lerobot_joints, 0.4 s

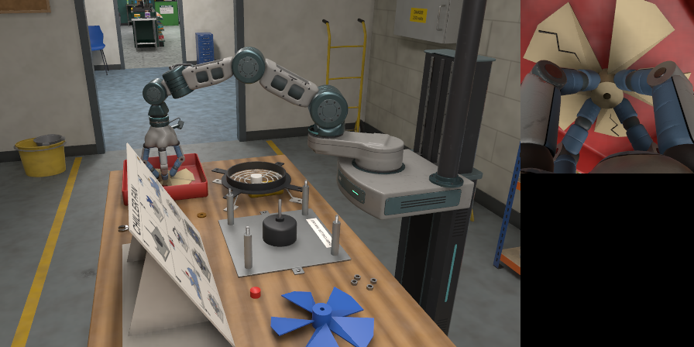R joints 37 -21 54 58 1 67 -106, 687 -235 42, 0 0 -100, 0 100 0, 29, tips 0 -24 156, 24 0 157, 0 24 157, -24 0 157. Torso joints 596. Base. Camera 723 1159 597, -23 -90 -38, -97 25 -1
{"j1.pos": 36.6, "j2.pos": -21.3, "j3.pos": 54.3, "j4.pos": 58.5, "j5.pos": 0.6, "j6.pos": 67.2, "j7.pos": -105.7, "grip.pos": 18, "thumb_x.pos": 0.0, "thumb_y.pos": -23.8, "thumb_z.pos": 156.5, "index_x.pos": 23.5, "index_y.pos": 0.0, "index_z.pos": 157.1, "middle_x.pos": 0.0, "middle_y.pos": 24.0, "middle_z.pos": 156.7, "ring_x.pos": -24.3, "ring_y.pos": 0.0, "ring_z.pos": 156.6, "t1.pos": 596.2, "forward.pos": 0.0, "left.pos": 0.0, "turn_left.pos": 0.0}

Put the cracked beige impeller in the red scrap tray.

{"j1.pos": 36.6, "j2.pos": -21.4, "j3.pos": 54.3, "j4.pos": 58.6, "j5.pos": 0.7, "j6.pos": 67.0, "j7.pos": -105.8, "grip.pos": 21, "thumb_x.pos": 0.0, "thumb_y.pos": -27.3, "thumb_z.pos": 156.7, "index_x.pos": 27.0, "index_y.pos": 0.0, "index_z.pos": 157.3, "middle_x.pos": 0.0, "middle_y.pos": 27.5, "middle_z.pos": 157.0, "ring_x.pos": -27.8, "ring_y.pos": 0.0, "ring_z.pos": 156.8, "t1.pos": 596.1, "forward.pos": 0.0, "left.pos": 0.0, "turn_left.pos": 0.0}
